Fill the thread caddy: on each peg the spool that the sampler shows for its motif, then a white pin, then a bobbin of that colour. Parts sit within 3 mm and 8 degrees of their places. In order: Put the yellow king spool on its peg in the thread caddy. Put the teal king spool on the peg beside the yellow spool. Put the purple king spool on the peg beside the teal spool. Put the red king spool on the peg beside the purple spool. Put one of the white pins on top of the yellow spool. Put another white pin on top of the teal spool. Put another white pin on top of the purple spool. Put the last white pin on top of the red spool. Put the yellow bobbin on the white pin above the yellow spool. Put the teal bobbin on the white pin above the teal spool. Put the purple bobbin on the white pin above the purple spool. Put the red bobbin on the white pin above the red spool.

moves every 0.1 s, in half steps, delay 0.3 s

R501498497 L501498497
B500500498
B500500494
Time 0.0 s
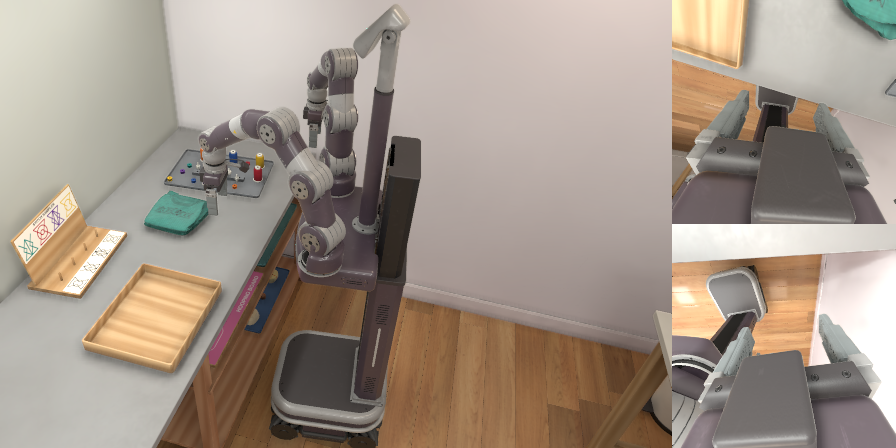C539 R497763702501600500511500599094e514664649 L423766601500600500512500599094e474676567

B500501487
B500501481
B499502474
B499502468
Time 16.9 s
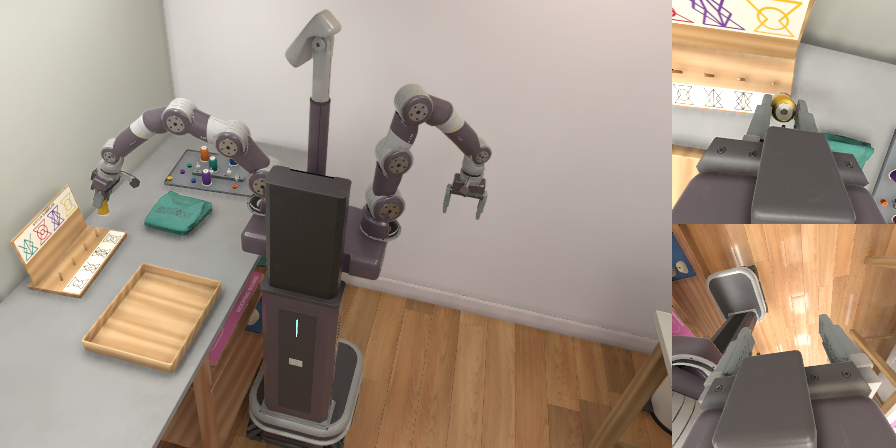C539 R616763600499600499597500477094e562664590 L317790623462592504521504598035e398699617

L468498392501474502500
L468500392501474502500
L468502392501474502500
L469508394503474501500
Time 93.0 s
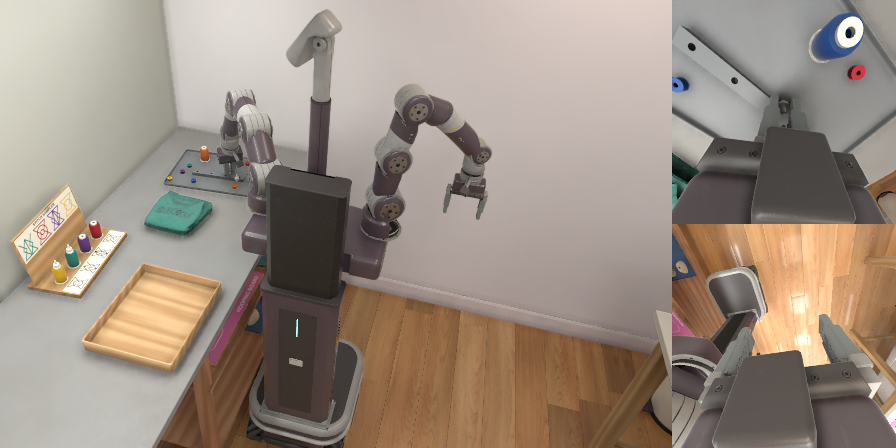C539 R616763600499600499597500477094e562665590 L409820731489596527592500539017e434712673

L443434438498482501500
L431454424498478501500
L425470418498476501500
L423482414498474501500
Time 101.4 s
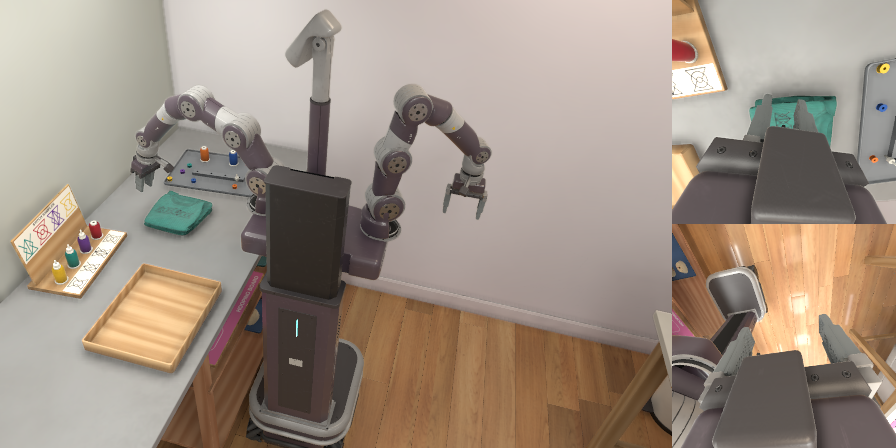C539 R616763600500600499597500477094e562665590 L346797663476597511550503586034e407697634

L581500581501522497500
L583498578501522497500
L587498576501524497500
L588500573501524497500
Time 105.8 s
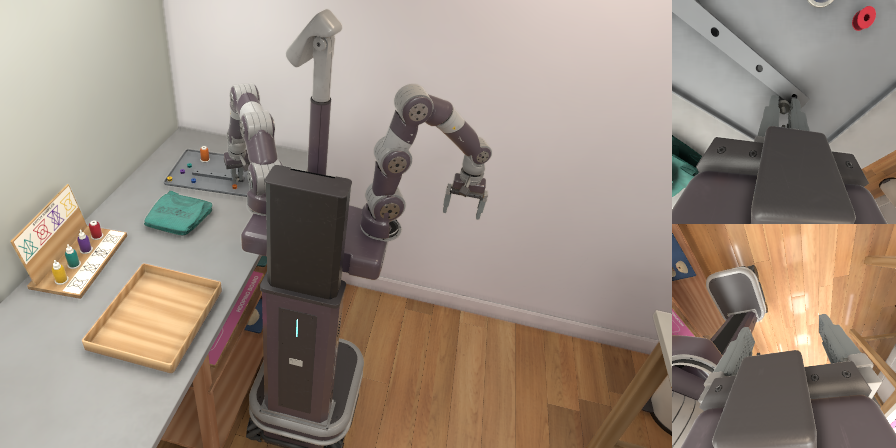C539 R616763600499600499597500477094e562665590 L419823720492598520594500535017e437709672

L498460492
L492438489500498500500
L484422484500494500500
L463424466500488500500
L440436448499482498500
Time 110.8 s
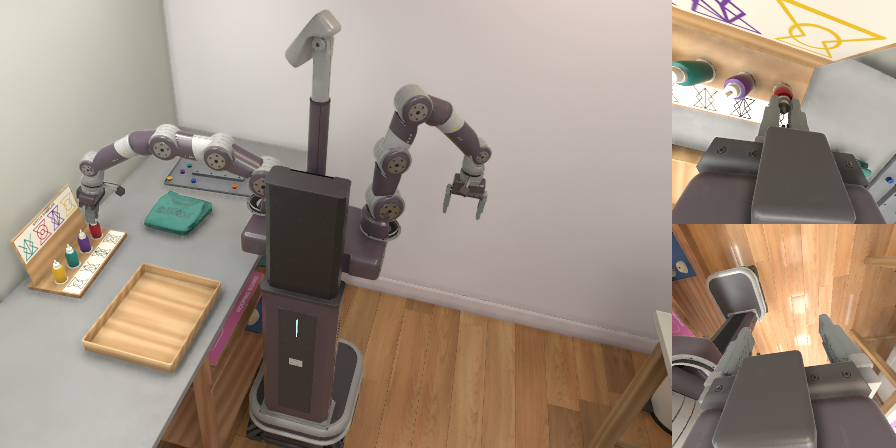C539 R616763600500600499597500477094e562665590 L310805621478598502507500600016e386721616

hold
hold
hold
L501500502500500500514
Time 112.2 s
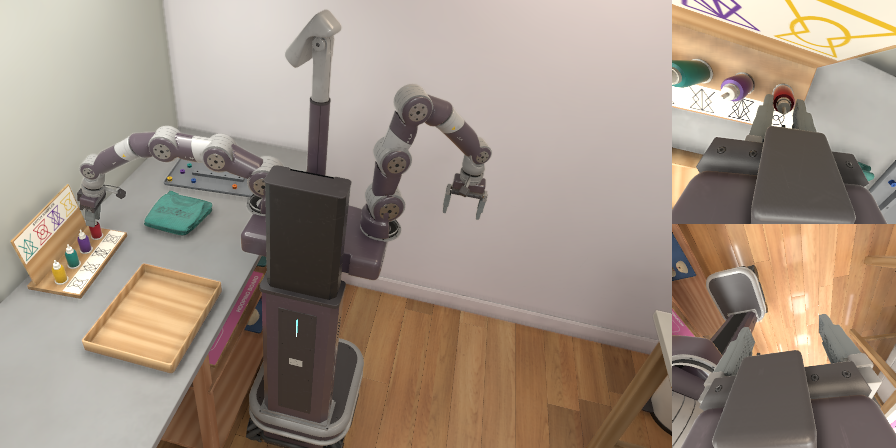C539 R616763600500600499597500477094e562665590 L310807621478598502507500600030e385723616

L532460567500502504500
L541474587500504504500
L541486596500504504500
L542492598500504504500
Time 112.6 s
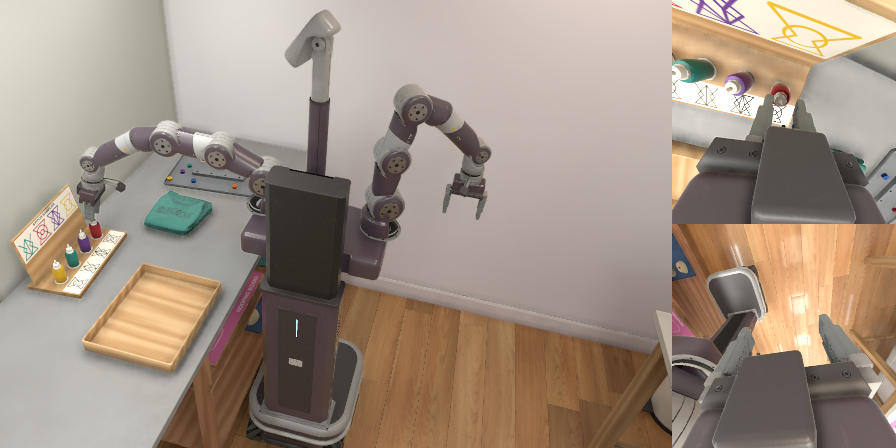C539 R616763600500600500597500477094e562665590 L311800624477597502507500600030e387717617

L544494597502504504500
L544496597503504505500
L544498597503504505500
L542496598503506505500
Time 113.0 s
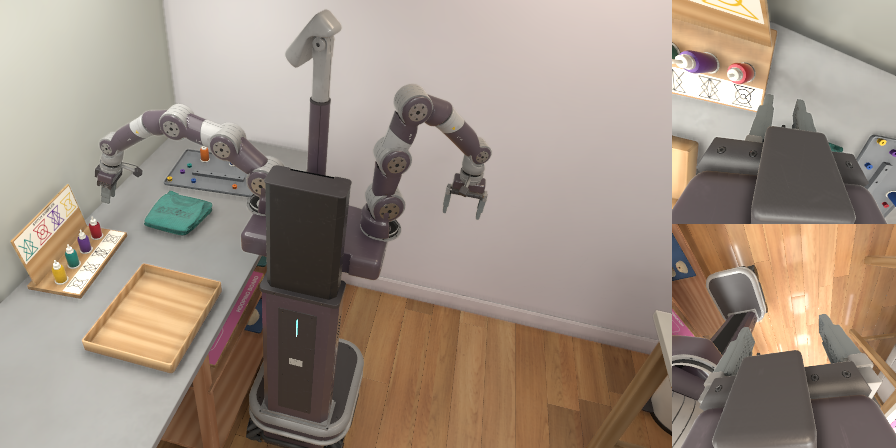C539 R616763600500600499597500477094e562665590 L320797644474596502510501600030e394708628

L541498596504506503500
L541498596504504503500
L544498597505504504500
L544500597503506505500
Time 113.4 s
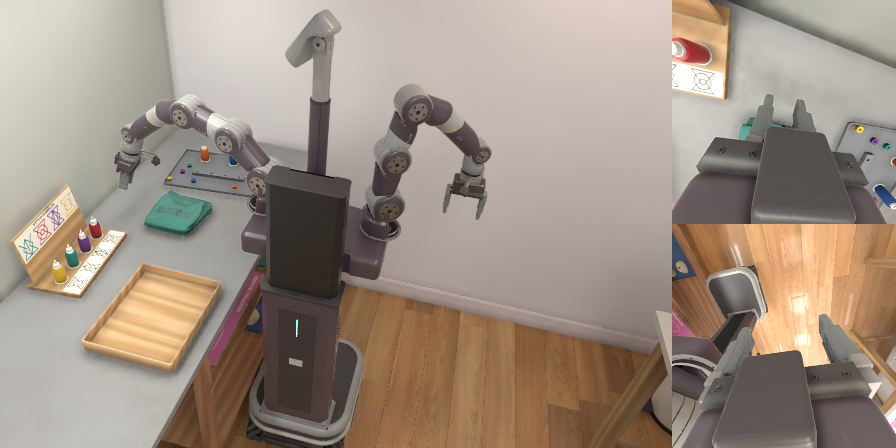C539 R616763600500600499597500477094e562665590 L328796665470595504513500599030e400706638

L543502595502506504500
L542510593502504504500
L540518594501504506500
L538530591501504506500
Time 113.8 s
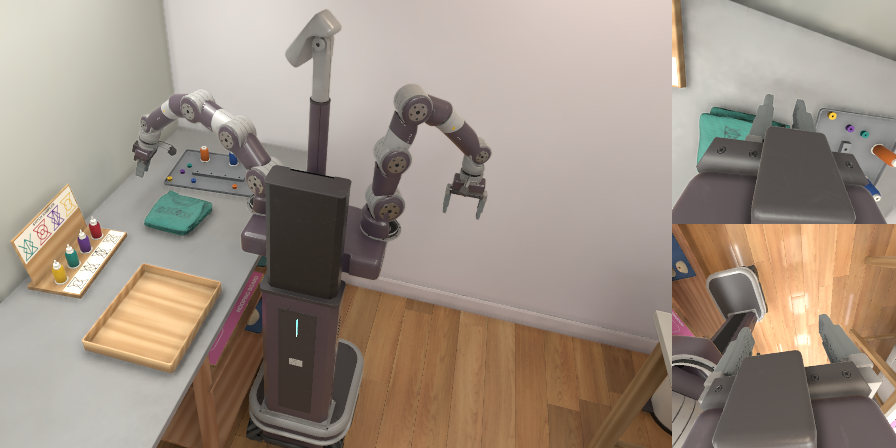C539 R616763600500600499597500477094e562665590 L337797686467594507517498599030e405706649

L536544583501502506500
L529562566500502504500
L522574549500502504500
L513566527
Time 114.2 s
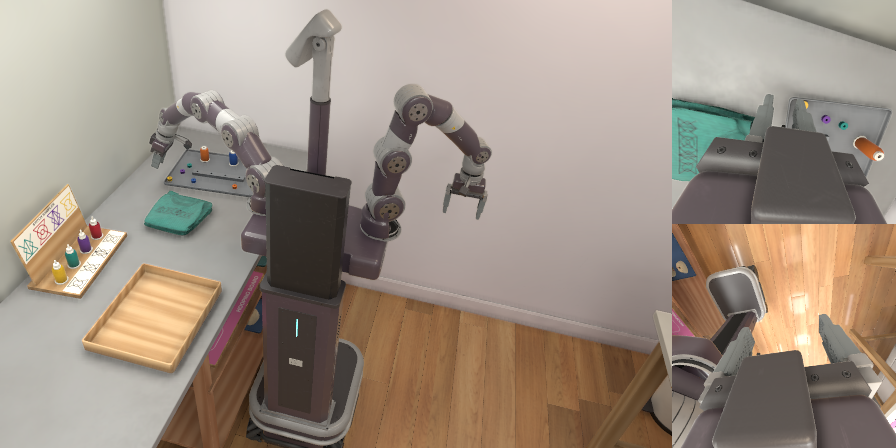C539 R616763600500600499597500477094e562665590 L346801706464593508519499598030e410713660

L506548511
L503524501
L501506497
hold
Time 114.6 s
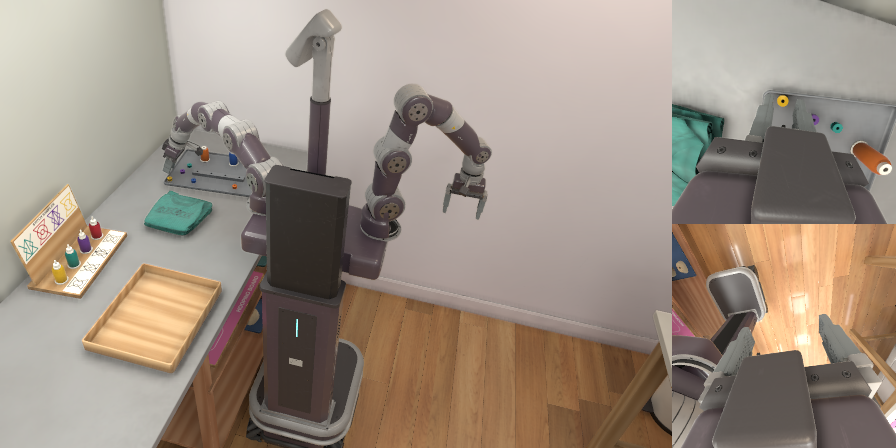C539 R616763600499600499597500477094e562665590 L351816718462592508520500598030e411728668

hold
hold
hold
hold
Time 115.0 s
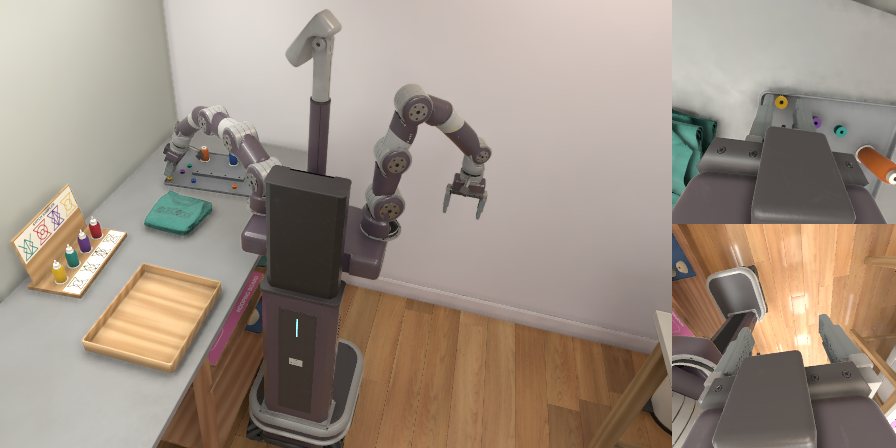C539 R616763600499600499597500477094e562665590 L351819718462592509520499598030e411729668

L501498497
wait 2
L501496497
hold
L501498497
L501506497
L501514497
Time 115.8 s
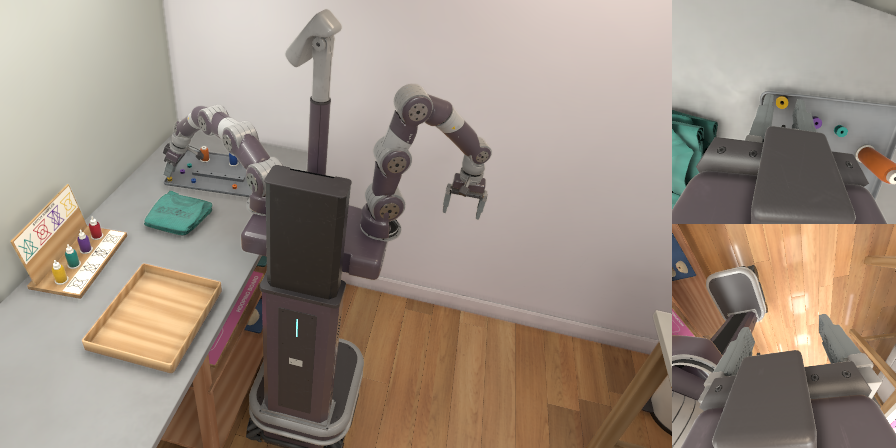C539 R616763600500600499597500477094e562665590 L351818718462592509520499598030e411729668

L502520499
L502520499
L502518499
L502514499
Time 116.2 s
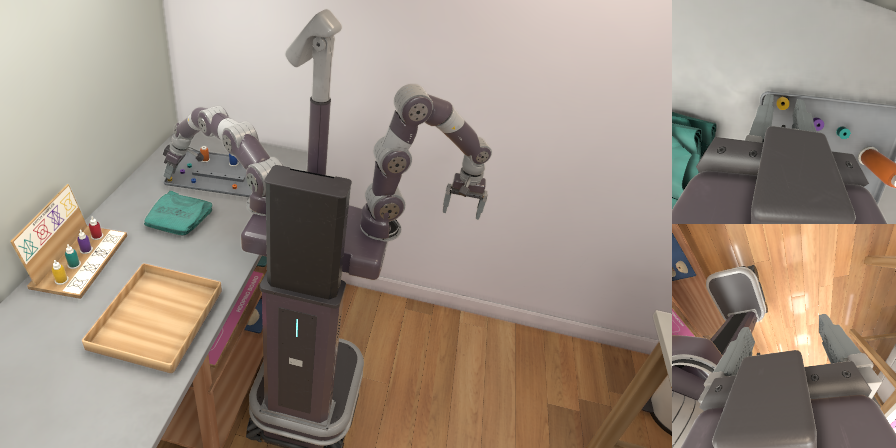C539 R616763600500600499597500477094e562665590 L351821718462592509520499598030e411731669

L502510499
L501504497
hold
hold
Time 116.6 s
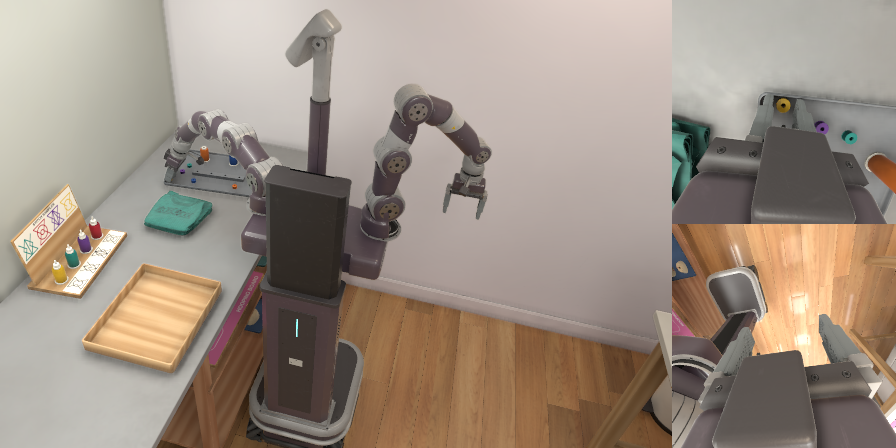C539 R616763600500600499597500477094e562665590 L351825718462592509520499598030e411734669

L502498499500500500486
hold
hold
hold
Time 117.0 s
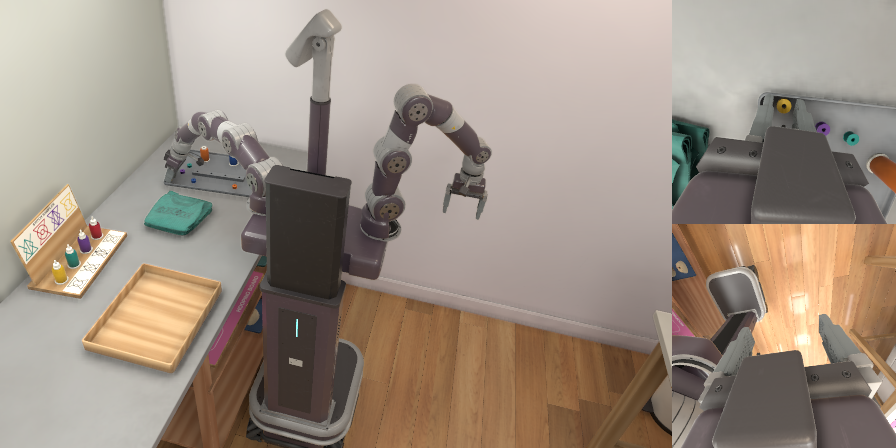C539 R616763600500600499597500477094e562665590 L351825718462592509520499598019e411735669

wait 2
L501474497500500500494
L501446493
L496422477502500499500
L493412458
L488416436503498496500
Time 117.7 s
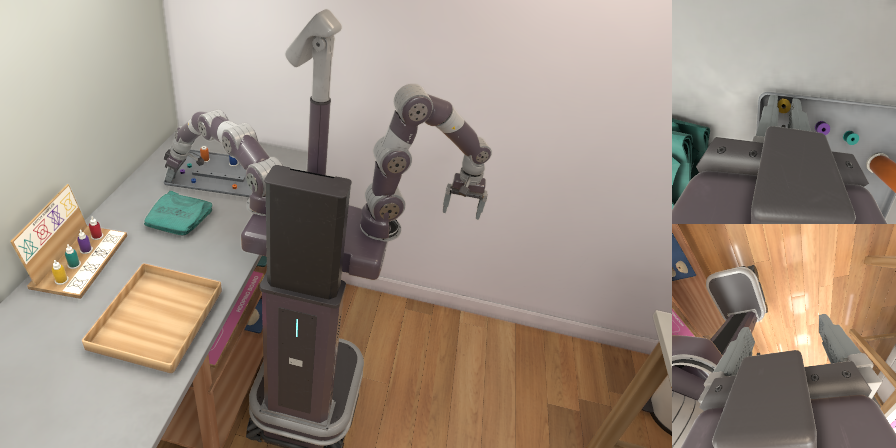C539 R616763600500600499597500477094e562665590 L351822718462592509520499598019e411730668

L484430417504496495500
L479446407504496495500
L478460401503496496500
L476470394503496496500
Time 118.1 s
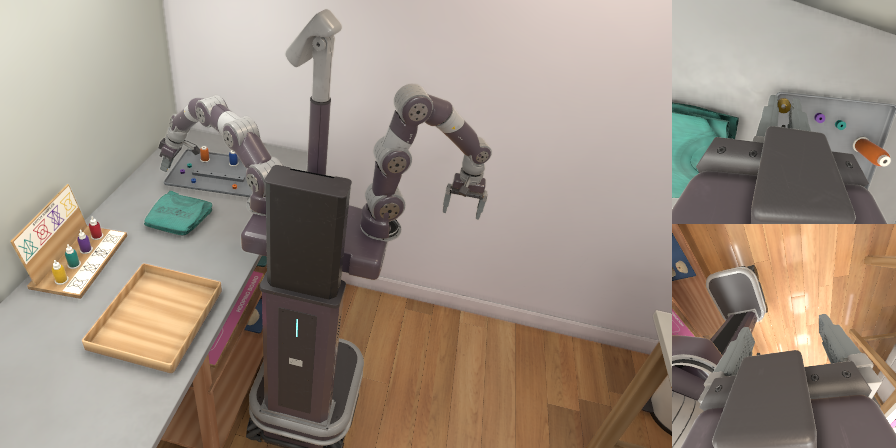C539 R616763600500600499597500477094e562665590 L349807710462592510520497598019e411716662

L475476393504494498500
L474482394502494499500
L474488394500494500500
L473492392498492501500
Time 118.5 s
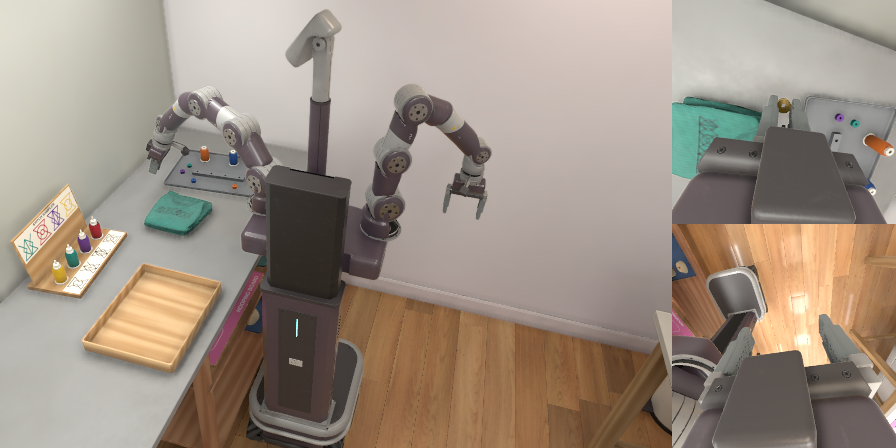C539 R616763600500600499597500477094e562665590 L344797686465593513517493598019e409701646

L472496390498492501500
L472498390498492501500
L472498390496490502500
L473498392495490503500
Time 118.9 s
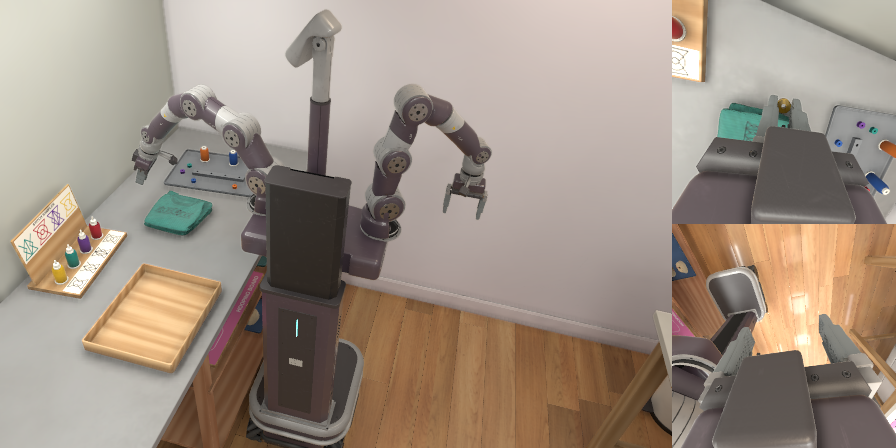C539 R616763600500600499597500477094e562665590 L339795667464592512513492599019e407698637

L473498392495490503500
L472498390493488504500
L470498391492488502500
L470498391492488502500
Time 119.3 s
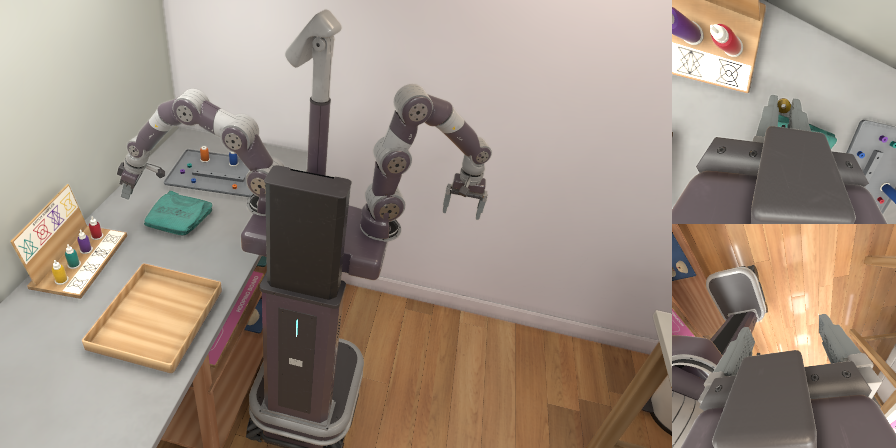C539 R616763600500600499597500477094e562665590 L332795643462592508507494600019e404696625

L468500392492488502500
L468500392491486500500
L467498393493486499500
L464498392493486499500
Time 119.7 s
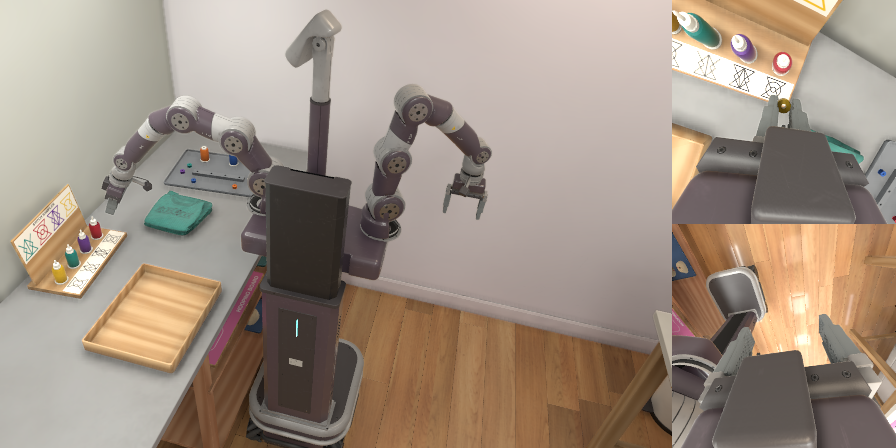C539 R616763600499600499597500477094e562665590 L325795617461592500498499600019e400698613

L462498393494486501500
L460498397496486500500
L454498400498486501500
L448500405501486502500
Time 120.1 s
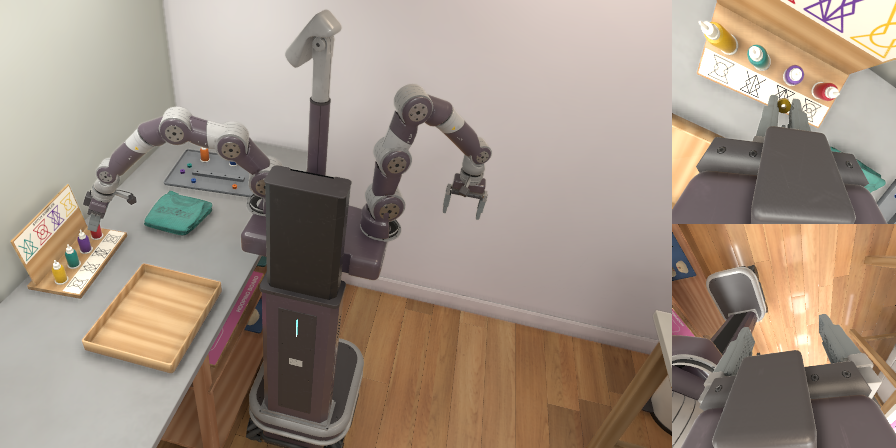C539 R616763600499600499597500477094e562665590 L319795597462592493489503599019e397702605

L444500414504486503500
L451504436505488504500
L464506458505492504500
L482504480
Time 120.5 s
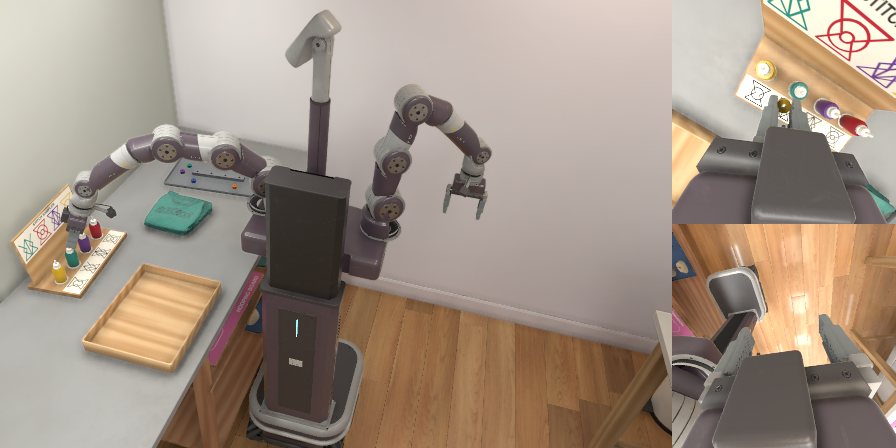C539 R616763600499600500597500477094e562665590 L309795576463592489479503598019e391712595

L495500496
hold
hold
hold
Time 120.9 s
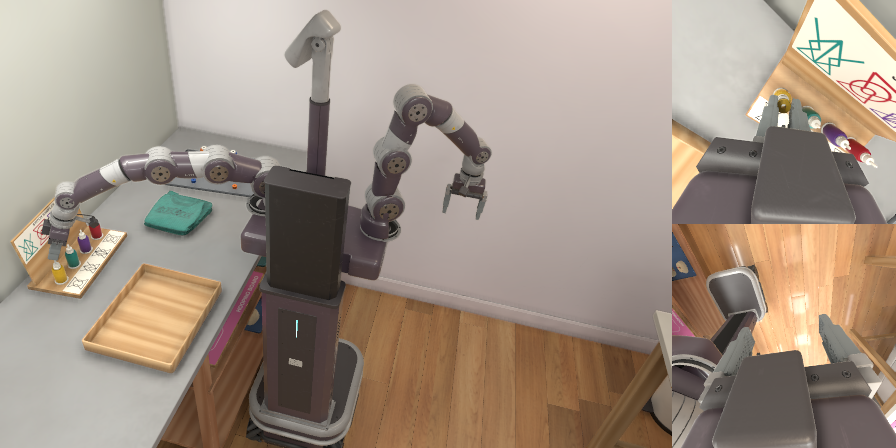C539 R616763600500600500597500477094e562665590 L301797565462592490473500596019e387725589

hold
hold
L502496504
L503496505
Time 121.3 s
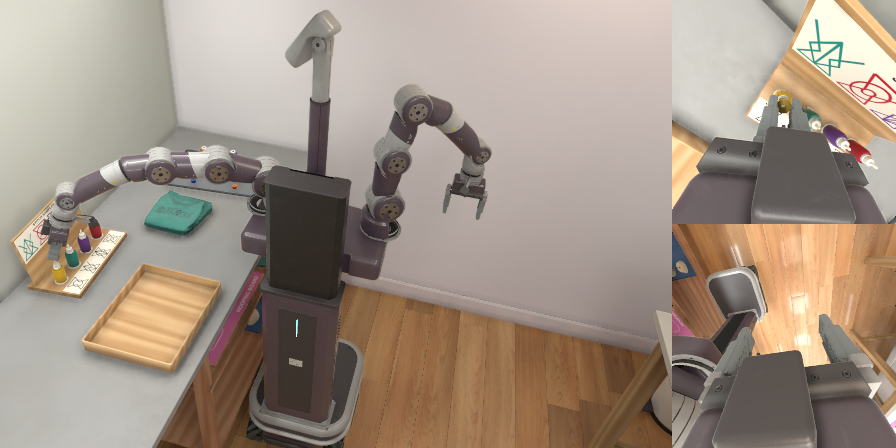C539 R616763600500600500597500477094e562665590 L301797565462592490473500596019e387725589

hold
L504498503
hold
hold
L503502501
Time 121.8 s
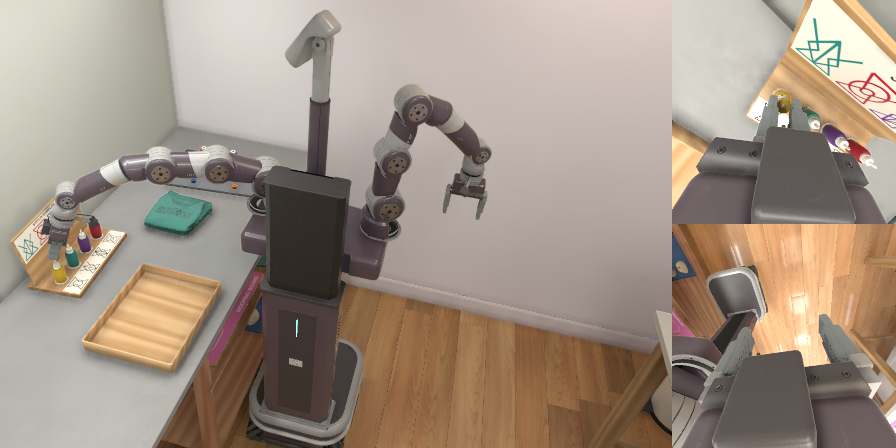C539 R616763600500600500597500477094e562665590 L301797566462592490473500596019e387725590

L503510501
L503512501
L502510504
L502512504
L504514503
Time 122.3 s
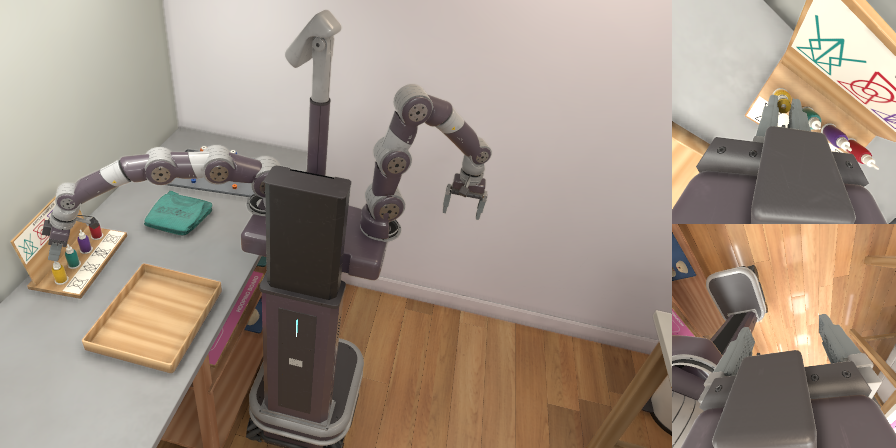C539 R616763600500600500597500477094e562665590 L301799566462592490473500596019e387726590

L503512501
L503510501
L501506502
L501504502
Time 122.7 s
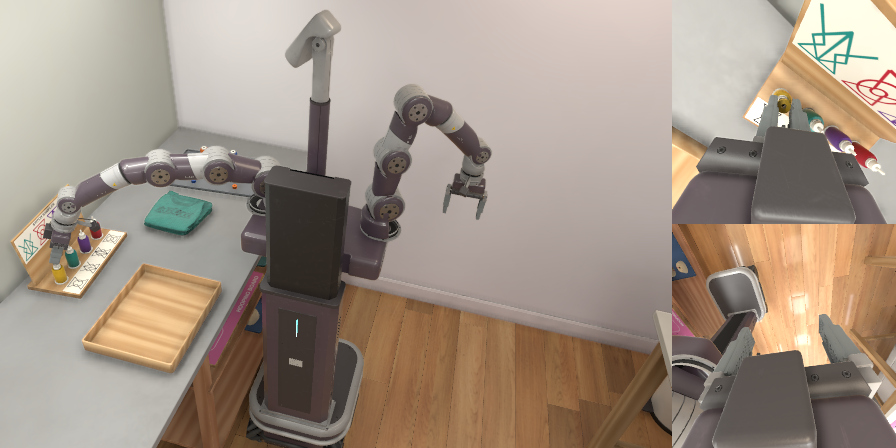C539 R616763600500600499597500477094e562665590 L301802566462592490473500596019e386728590

hold
L503498501
hold
L503498501
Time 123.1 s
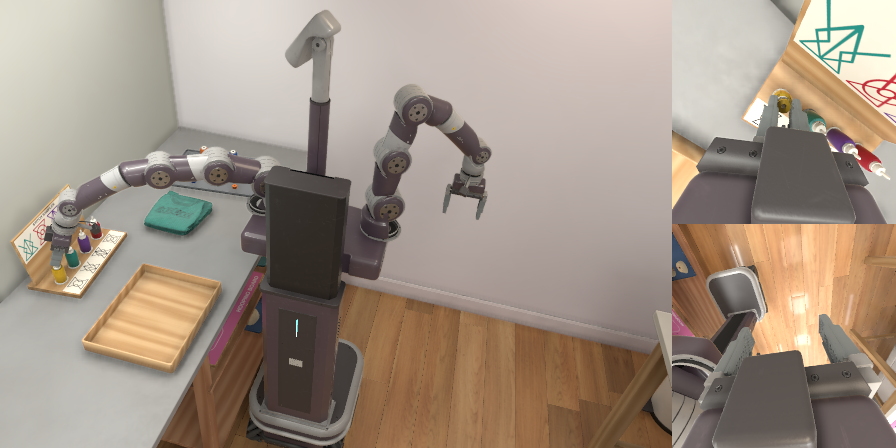C539 R616763600500600500597500477094e562665590 L301803566462592490473500596019e386729589

L503498501500500500513
hold
hold
hold
hold
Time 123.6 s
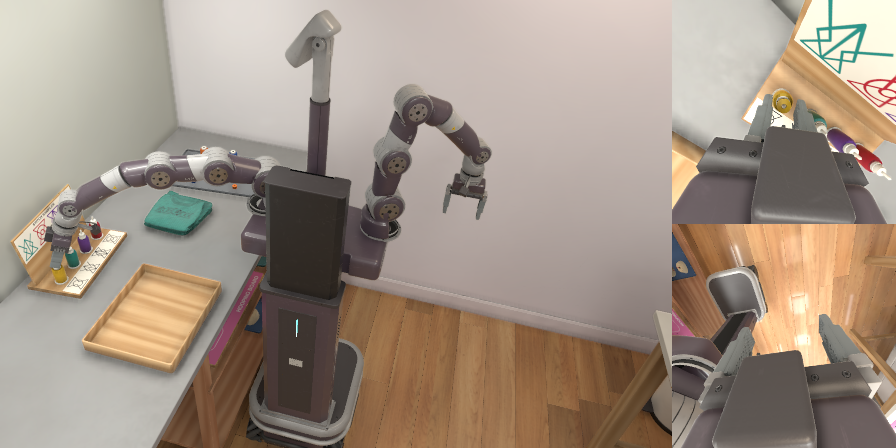C539 R616763600500600500597500477094e562665590 L301804566462592490473500596032e386729589

hold
L508476510498502501500
L515456519497508499500
L534458545495520498500
L551474572492530498500
L556486590492532498500
L553494601494532497504
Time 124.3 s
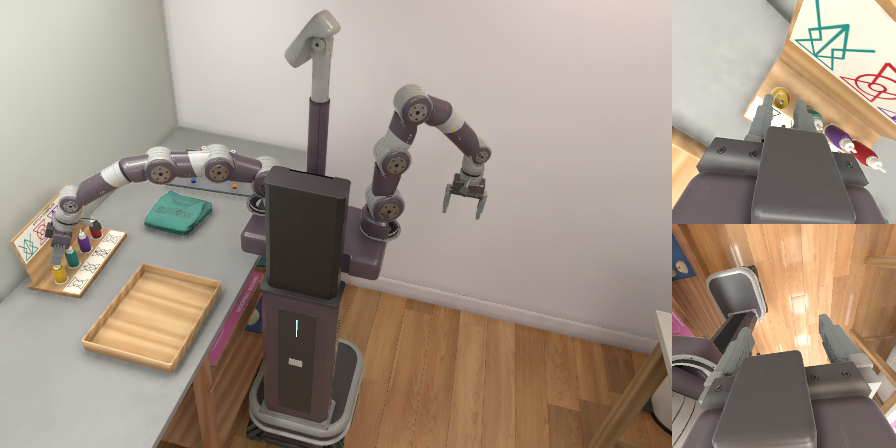C539 R616763600500600500597500477094e562665590 L302799568462592490476501597032e387723590

L547498607496530497500
L544498606496528497500
L542500607499526498500
L539500609499526498500
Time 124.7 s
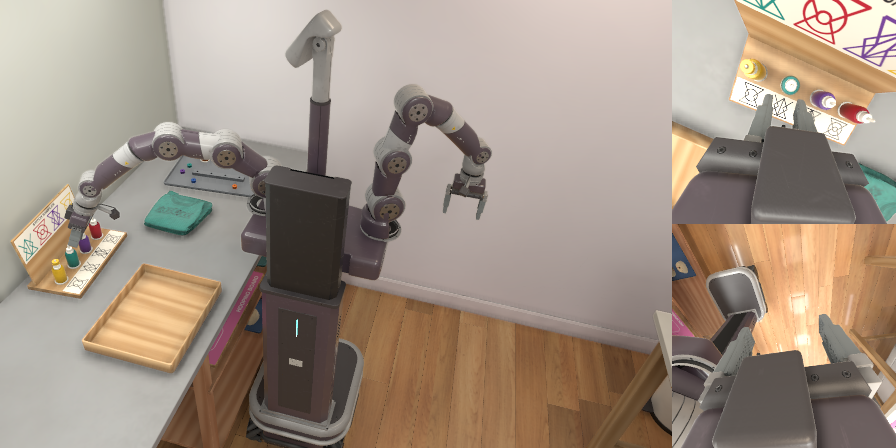C539 R616763600500600499597500477094e562665590 L314796588461592494501507600036e395705602

L537498610501524497500
L535498611502524499500
L535498611502522499500
L535500611502522499500
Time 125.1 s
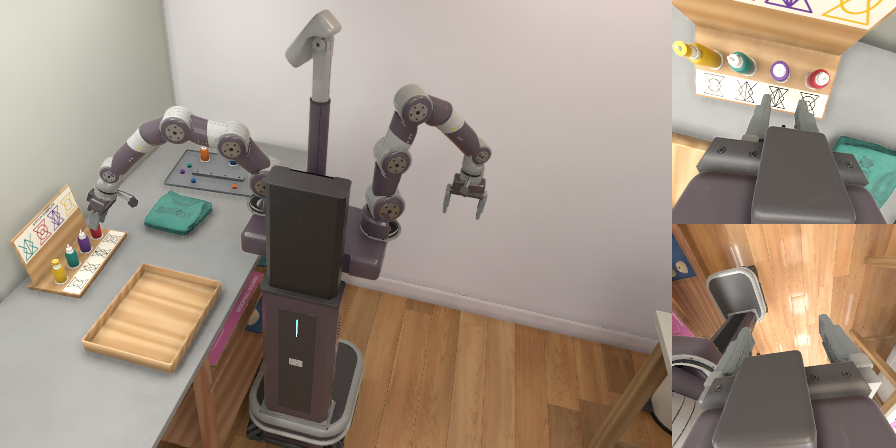C539 R616763600500600499597500477094e562665590 L322796611461592500520509598036e399700612

L534500612502522499500
L534498612504520500500
L535500611504518500500
L535500611504520498500
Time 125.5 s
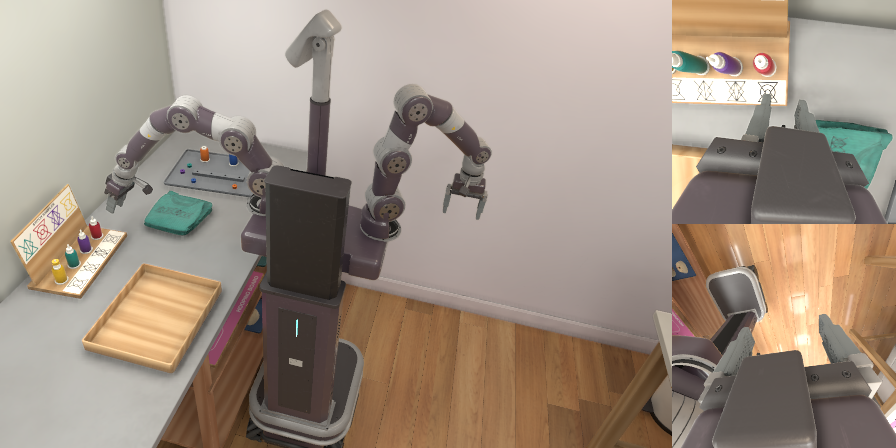C539 R616763600500600499597500477094e562665590 L329796634462592506535508593036e403697622

L534498612504520498500
L534498612504518500500
L535498611504518500500
L537498610504518498500
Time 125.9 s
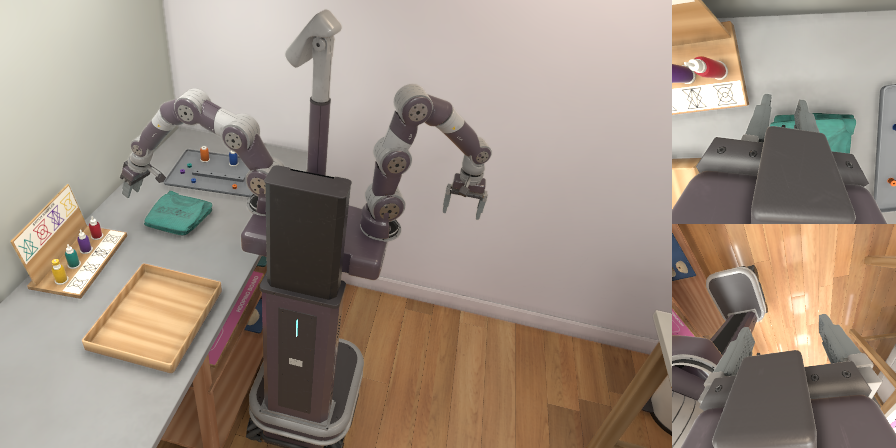C539 R616763600500600499597500477094e562665590 L336796657463592514548506588036e406697633

L535498611504518498500
L535500611504518498500
L535500611504516498500
L536502608504516498500
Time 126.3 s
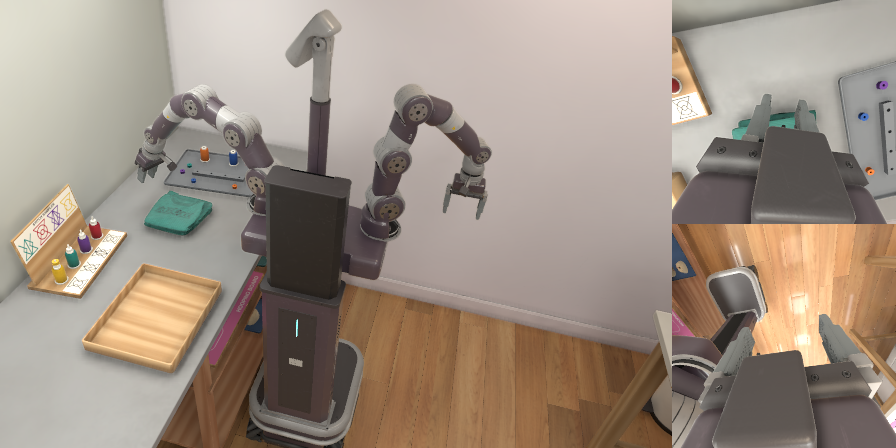C539 R616763600500600499597500477094e562665590 L343796678466592519557504582036e408699641

L536504608504518500500
L536508608504516500500
L536514608502516499500
L534520609502516499500
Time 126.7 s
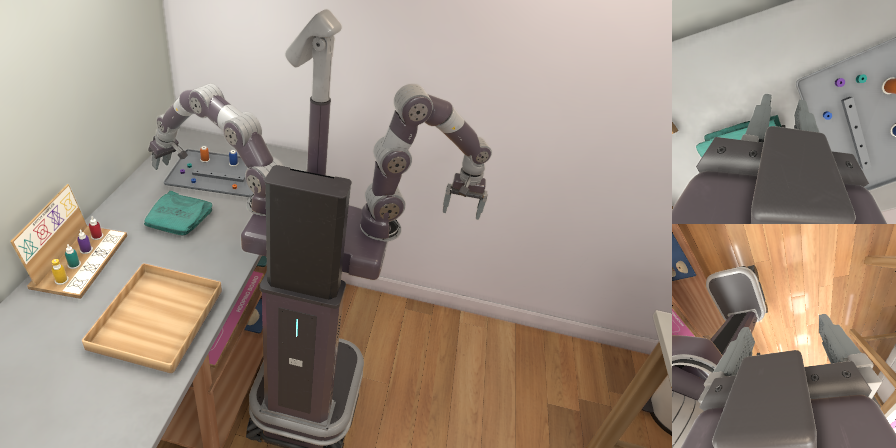C539 R616763600499600499597500477094e562665590 L351797704470592525568502573036e412705654

L534530604504514498500
L531538599504514498500
L527554588503512501500
L523568572503510501500
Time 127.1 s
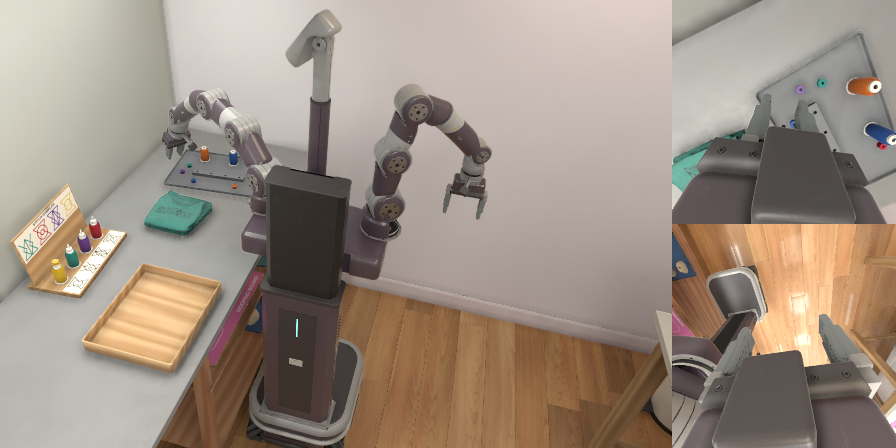C539 R616763600499600499597500477094e562665590 L358800724473592528575501566036e413713663

L516566546
L507552521503504501500
L501526506
L500506500
